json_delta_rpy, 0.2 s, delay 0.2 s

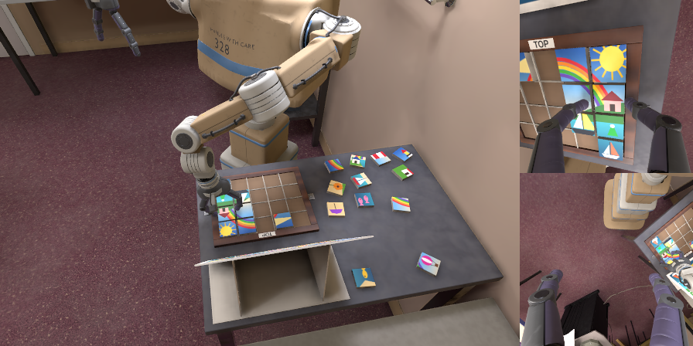R 352 -211 434, 0 0 -100, 0 100 0, 126, tips 0 -74 146, 0 74 147. L 414 165 37, -15 15 -98, 69 -70 -21, 53, tips 0 35 146, 0 -35 147. Base. Camera 817 585 860, -53 -38 -75, -57 82 -1

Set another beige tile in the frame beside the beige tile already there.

{"left": {"position": {"x": 0.8, "y": -0.9, "z": 4.6}, "grip": 0.53, "thumb": {"thumb_x": 0.0, "thumb_y": 7.6, "thumb_z": 0.0}, "index": {"index_x": 0.0, "index_y": -6.9, "index_z": 0.0}}}
